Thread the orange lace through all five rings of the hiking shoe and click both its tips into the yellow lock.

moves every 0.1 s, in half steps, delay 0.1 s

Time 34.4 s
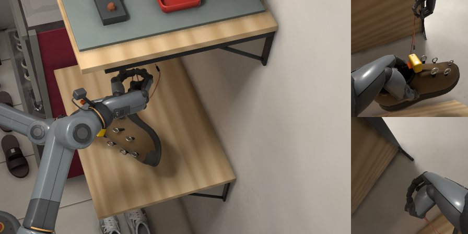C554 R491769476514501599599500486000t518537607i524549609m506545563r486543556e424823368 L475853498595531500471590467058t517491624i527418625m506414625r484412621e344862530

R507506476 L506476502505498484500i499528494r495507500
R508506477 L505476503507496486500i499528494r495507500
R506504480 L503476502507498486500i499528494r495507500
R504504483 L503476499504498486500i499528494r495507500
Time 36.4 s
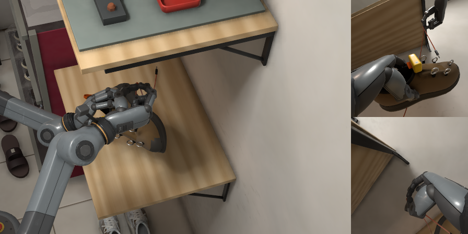C554 R494771468515500599599500485000t518537607i524549609m506545563r486543556e420823364 L478843499599511506491597476058t517491624i527418625m506414625r484412621e351859534

Li499528494r495507500
Li499528494r495507500
Li499528494r495507500
Li499528494r495507500
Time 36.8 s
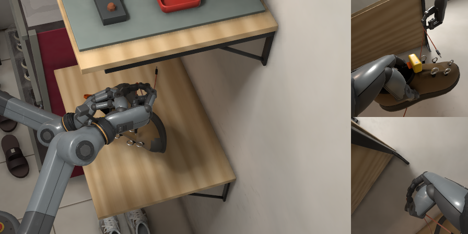C554 R494771468515500599599500485000t518537607i524549609m506545563r486543556e420823364 L478843499599511506491597476058t517491624i527418625m506414625r484412621e351859534

Li499528494r495507500
Li499528494r495507500
Li499528494r494507500
Li499528494r494507500
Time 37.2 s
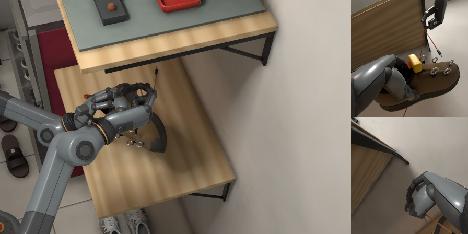C554 R494771468515500599599500485000t518537607i524549609m506545563r486543556e420823364 L478843499599511506491597476058t517491624i527418625m506414625r484412621e351859534

Li500528494r494507500
Li500528494r494507500
Li500528494r494507500
Li500528494r494507500
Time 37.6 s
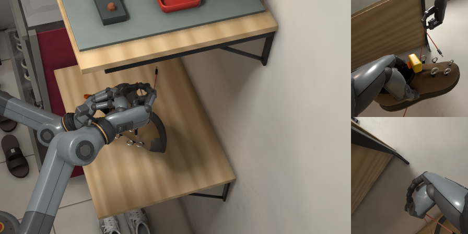C554 R494771468515500599599500485000t518537607i524549609m506545563r486543556e420823364 L478843499599511506491597476058t517491624i527418625m506414625r484412621e351859534

Li500528494r494507500
Li500528494r494507500
R500500500 Li500528494r494507500
R501502498 Li500528494r494507500
R502502497 Li500528494r494507500
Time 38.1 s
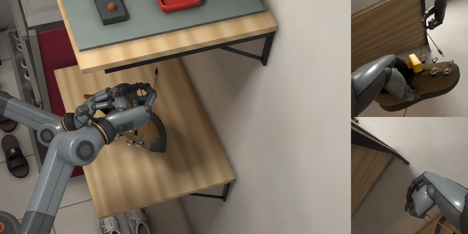C554 R494772468515500599599500485000t518537607i524549609m506545563r486543556e420823364 L478843499599511506491597476058t517491624i527418625m506414625r484412621e351859534

R502504494e497492491 Li500528494r494507500
R502504494e497492491 Li500528494r494507500
R503506495e496498495 Li500528494r494507500
R503504495e497500498 Li500528494r494507500
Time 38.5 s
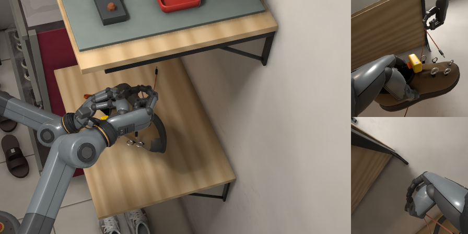C554 R495773467515500599599500485000t518537607i524549609m506545563r486543556e419823362 L478843499599511506491597476058t517491624i527418625m506414625r484412621e351859534

R503506495e497502498 Li500528494r494507500
R503504495e497502498 Li500528494r494507500
R502502497e498500499 Li500528494r494507500
R499502497e498500499 Li500528494r494507500
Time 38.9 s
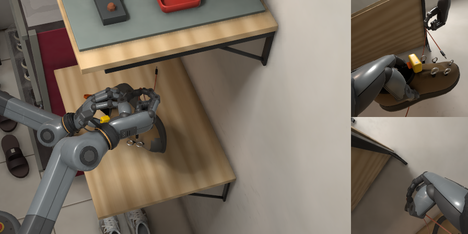C554 R496774466515500599599500485000t518537607i524549609m506545563r486543556e419823362 L478843499599511506491597476058t517491624i527418625m506414625r484412621e351859534

Re498500499 Li500528494r494507500
R498498499 Li500528494r494507500e497504493
Li500528494r494507500
Li500528494r494507500
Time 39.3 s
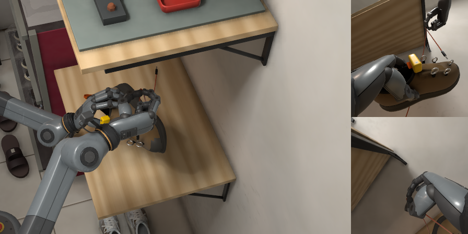C554 R496774466515500599599500485000t518537607i524549609m506545563r486543556e418823361 L478843499599511506491597476058t517491624i527418625m506414625r484412621e351859533

Li500528494r494507500
Li500528494r494507500
Li500528494r494507500
Li500528494r494507500
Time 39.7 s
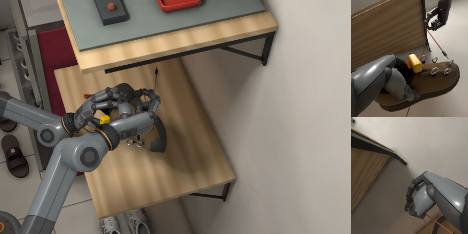C554 R496774466515500599599500485000t518537607i524549609m506545563r486543556e418823361 L478843499599511506491597476058t517491624i527418625m506414625r484412621e351859533

Li500528494r494507500
Li500528494r494507500
Li500528494r494507500
Li500528494r494507500
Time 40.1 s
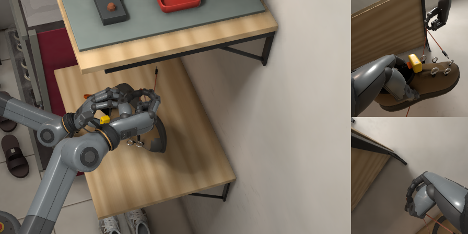C554 R496774466515500599599500485000t518537607i524549609m506545563r486543556e418823361 L478843499599511506491597476058t517491624i527418625m506414625r484412621e351859533

Li500528494r494507500
Li500528494r494507500
Li500528494r494507500
Li500528494r494507500
R497502501 Li500528494r494507500
R497506501 Li500528494r494507500
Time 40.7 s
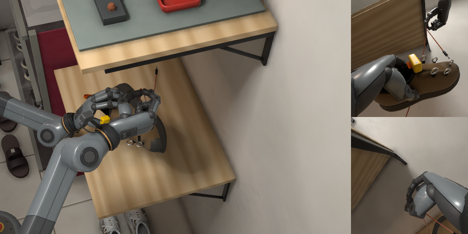C554 R496774466515500599599500485000t518537607i524549609m506545563r486543556e418823361 L478843499599511506491597476058t517491624i527418625m506414625r484412621e351859533

R498514499 Li500528494r494507500
R498520499 Li500528494r494507500
R498526499 Li500528494r494507500
R497528501 Li500528494r494507500
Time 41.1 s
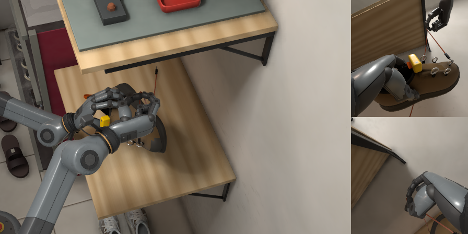C554 R496779466515500599599500485000t518537607i524549609m506545563r486543556e417826362 L478843499599511506491597476058t517491624i527418625m506414625r484412621e351859533

R497528501 Li500528494r494507500
R499528502 Li500528494r494507500
R498528503 Li500528494r494507500
R497526505 Li500528494r494507500
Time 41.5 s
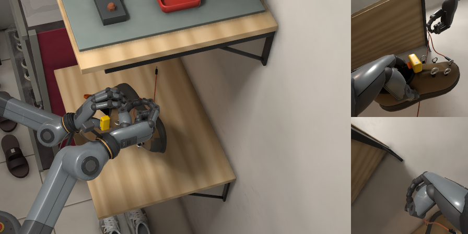C554 R496785466515500599599500485000t518537607i524549609m506545563r486543556e414830363 L478843499599511506491597476058t517491624i527418625m506414625r484412621e351859533

R493522514499500502500 L498492499498500496500i500528494r494507500
R487518527497500501500 L498488499494500494500i500528494r494507500
R484512539494502501500 L501486498494500494500t506449484i500528494r494507500
R481510547494502501500 L501486498494500494500i500528494r494507500
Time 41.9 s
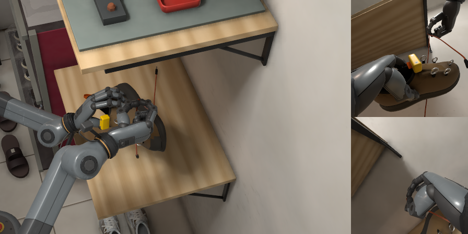C554 R494790472516502599599500484000t518537607i524549609m506545563r486543556e414835367 L478842499599509505493596473058t517491624i527418625m506414625r484412621e351859532

R480510549494502501500 L501482498493500493500i500528494r494507500
R482514546493502500500e515510532 L499480497491500492500i500528494r494507500
R486520532490504501500 L501474496488500490500i500528494r494507500
R493528514489504502500 L502472494488500490500i500528494r494507500e517496492
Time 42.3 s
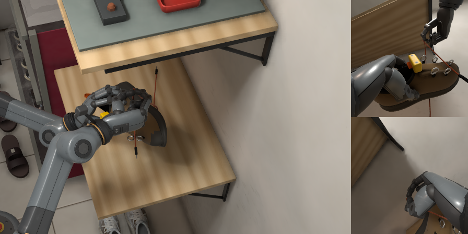C554 R491793481518508598598500482000t518537607i524549609m506545563r486543556e417837374 L478838498600504505498594467058t517491624i527418625m506414625r484412621e353859531

R499534497489504502500 L503474495488498490500i500528494r494507500e520494499
R506540480489504502500 L502480497491498492500i500528494r494507500e518492502
R508542469491504503500 L501486498494500494500i500528494r494507500
R507538464492504502500 Li500528494r494507500
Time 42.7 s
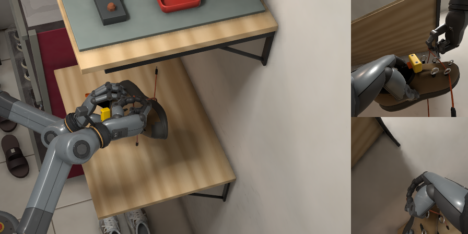C554 R492802478521516596598501479000t518537607i524549609m506545563r486543556e415837371 L479834498600499506503592460058t517491624i527418625m506414625r484412621e357858531

R506534466493502500500 Li500528494r494507500
R506530468496502499500 Li500528494r494507500
R505524477497502501500 Li500528494r494507500
R503516485497502501500 Li500528494r494507500
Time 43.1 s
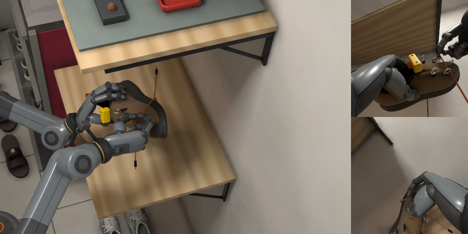C554 R494809471522520595597500477000t518537607i524549609m506545563r486543556e410838366 L479834497600499505503592460058t517491624i527418625m506414625r484412621e357858531

Li500528494r494507500
Li500528494r494507500
Li500528494r494507500
Li500528494r494507500
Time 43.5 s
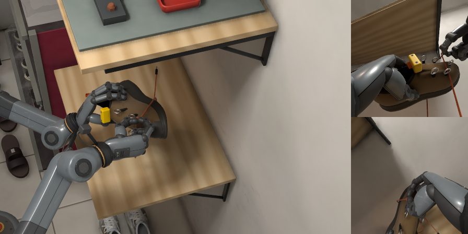C554 R494810470523521595597500476000t518537607i524549609m506545563r486543556e409838366 L479834498600499505503592460058t517491624i527418625m506414625r484412621e357858531

Lt507449484i500528494r494507500
Li500528494r494507500
Li500528494r494507500
Li500528494r494506500
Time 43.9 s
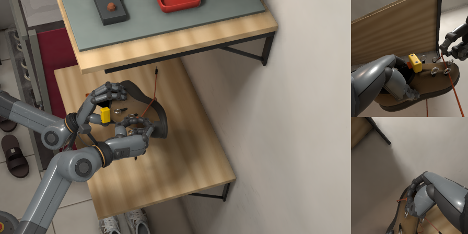C554 R494810470523521595597500476000t518537607i524549609m506545563r486543556e409838366 L479834498600499505503592460058t518491624i527418625m506414625r484412621e357858531

Li500528494r494506500
Li500528494r494506500
Li500528494r494506500
Li500528494r494506500
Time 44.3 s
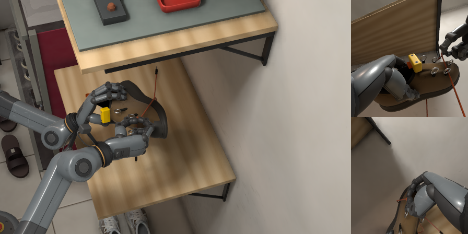C554 R494810471523521595597500476000t518537607i524549609m506545563r486543556e409838366 L479834498600499505503592460058t518491624i527418625m506414625r484412621e357858531

Lt506449484i500528494r494506500
Li500528494r494506500
Li500528494r494506500
Li500528494r494506500
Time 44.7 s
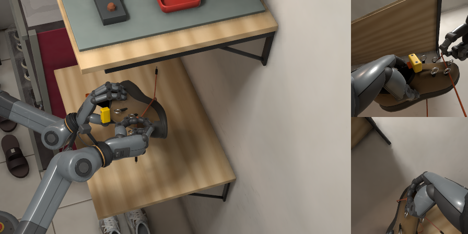C554 R494810471523521595597500476000t518537607i524549609m506545563r486543556e409838366 L479834498600499505503592460058t518491624i527418625m506414625r484412621e357858531

Li500528494r494506500
Li500528494r494506500
Li500528494r494506500
Li500528494r494506500
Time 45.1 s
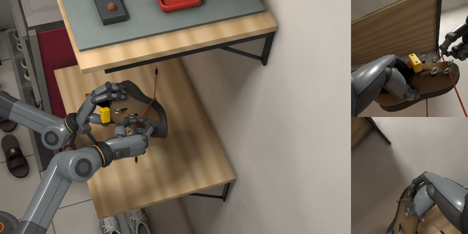C554 R494810470523521595597500476000t518537607i524549609m506545563r486543556e409838366 L479834498600499505503592460058t518491624i527418625m506414625r484412621e357858531

Lt505449484i500528494r495506500
Li500528494r495506500
R498496503 Li500528494r494506500
R497490508503498499500 Li500528494r494507500
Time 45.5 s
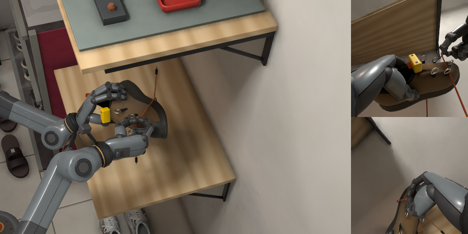C554 R494810471523521595597500476000t518537607i524549609m506545563r486543556e410838366 L479834498600499505503592460058t517491624i527418625m506414625r484412621e357858531

R496484514 Li500528494r494507500
R492478519503498499500e515496510 Li500528494r494507500
R491472525506498499500e519496515 L497498501i500528494r494507500
R491466525506498499500 L497502501502500501500i500528494r494507500
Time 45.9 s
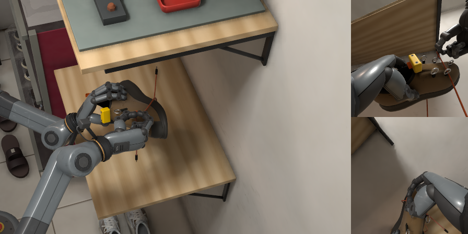C554 R493805475522518596598500478000t518537607i524549609m506545563r486543556e412837368 L479834498600499506503592460058t517491624i527418625m506414625r484412621e357858531

R491460525508496498500 L497506501505500503500i500528494r494507500
R491458521509496497500 L496510502507500504500i500528494r494507500
R496460509511496498500 L495514504507500504500i500528494r494507500
R501462496511496498500 L496516502508500505500i500528494r494507500
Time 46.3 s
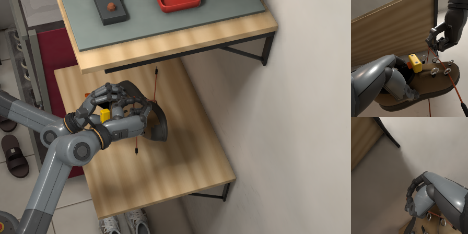C554 R492797479519511598598500481000t518537607i524549609m506545563r486543556e416837372 L479836498600503505499594465058t517491624i527418625m506414625r484412621e355858532

R505466482511496498500 L496518502510500507500t507449484i500528494r494507500
R509470472510496499500 L495518504510500507500i500528494r494507500
R511472464508496498500 L496516502508500505500i500528494r494507500
R511472462507498497500 L496512502507500504500i500528494r495506500
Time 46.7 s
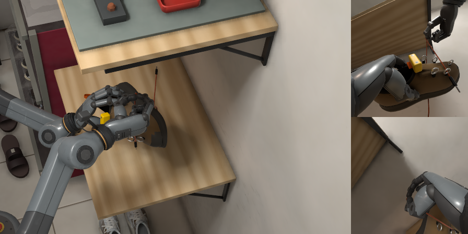C554 R494790474516504599599500484000t518537607i524549609m506545563r486543556e415835369 L478841499600508506494596472058t518491624i527418625m506414625r484412621e353858534

R510470463506498499500e496472469 L497508501505500503500i500528494r495506500
R510468471504498501500e503466471 L497504501503500502500i500528494r495506500
R508464477 L497504501503500502500t505449484i500528494r495506500
R504462483 Li500528494r495506500
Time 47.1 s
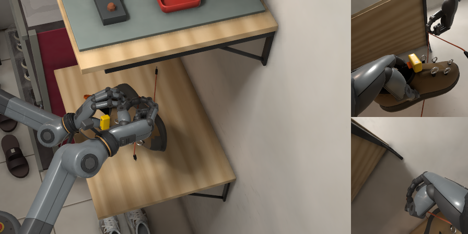C554 R496783467515500599599500485000t518537607i524549609m506545563r486543556e416829363 L478843499599511506491596475058t518491624i527418625m506414625r484412621e352858535

R500464493 Li500528494r495506500
R499466497 Li500528494r495506500
R498470499 Li500528494r495506500
R498478499 Li500528494r495506500
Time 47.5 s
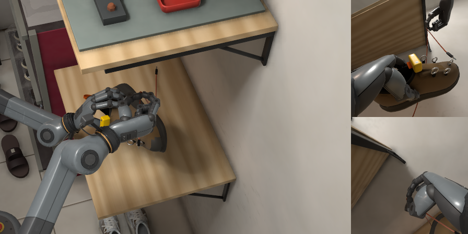C554 R496776466515500599599500485000t518537607i524549609m506545563r486543556e418824362 L478843499599511506491596475058t518491624i527418625m506414625r484412621e352858535

R498484499 L498498499i500528494r495506500
R500490500 Li500528494r495506500
Li500528494r495506500
Li500528494r495506500
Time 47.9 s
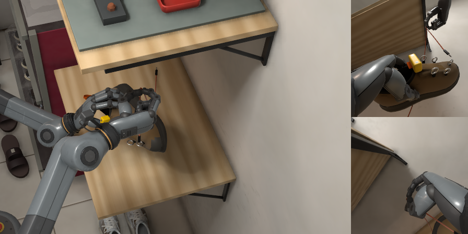C554 R496773466515500599599500485000t518537607i524549609m506545563r486543556e419823362 L478843499599511506491596475058t518491624i527418625m506414625r484412621e352858535

Li500528494r495506500
Lt505449484i500528494r495506500
Li500528494r495506500
Li500528494r495506500
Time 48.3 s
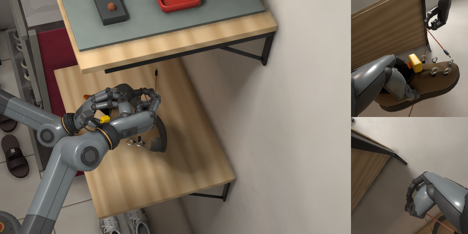C554 R496773466515500599599500485000t518537607i524549609m506545563r486543556e419823362 L478843499599511506491596475058t517491624i527418625m506414625r484412621e352858535

Li500528494r495506500
Li500528494r495506500
Li500528494r495506500
Li500528494r495506500
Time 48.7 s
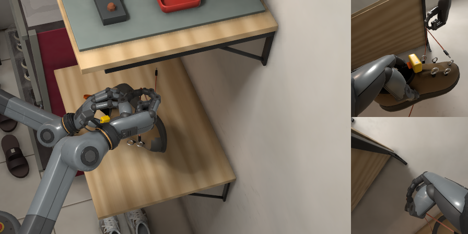C554 R496774466515500599599500485000t518537607i524549609m506545563r486543556e419823362 L478843499599511506491596475058t517491624i527418625m506414625r484412621e352858535

Li500528494r495506500
Li500528494r495506500
Li500528494r495506500
Li500528494r495506500
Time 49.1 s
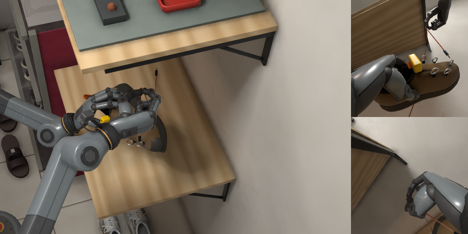C554 R496774466515500599599500485000t518537607i524549609m506545563r486543556e419823362 L478843499599511506491596475058t517491624i527418625m506414625r484412621e352858535

Li500528494r495506500
Li500528494r495506500
Li500528494r495506500
Li500528494r495506500
